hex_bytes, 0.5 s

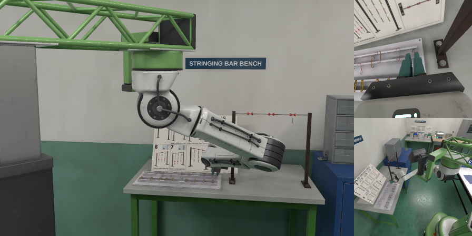R 173 468 1551, 0 69 72, 99 10 -9, 10. Base. Camera 1337, 0 14 99, 100 0 0

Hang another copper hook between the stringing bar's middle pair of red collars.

7A181C85B800800800D9D800800800
